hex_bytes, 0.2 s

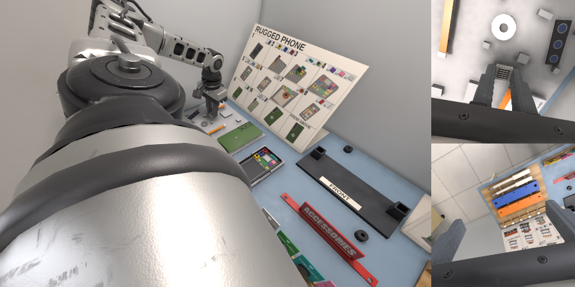R 333 -14 -256, 0 100 0, -40 0 92, 110. L -13 479 580, 0 100 1, -69 0 72, 21. Base. Head 66 49. Camera 508, 0 76 65, 100 0 0

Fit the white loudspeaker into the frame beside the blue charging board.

80080080080080080000084E75778780180181CD57800800800800800
